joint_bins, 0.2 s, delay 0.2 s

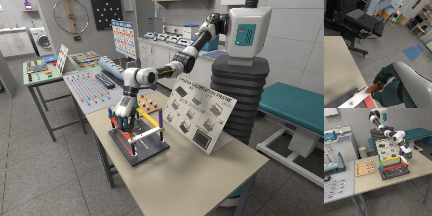R joints 56 16 43 17 -63 -13, 683 -383 1003, 0 2 -100, 100 0 0, 9, tips 16 36 124, 23 62 124, 4 59 121, -10 40 66, -21 39 60. Torso joints 449. Base. Camera 1176 9 1466, -77 -37 -52, -41 91 -4

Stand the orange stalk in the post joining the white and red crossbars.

129 127 124 128 131 127 0 128 128 128 128 128 128 128 128 128 128 128 128 128 128 128 128 128 128 128
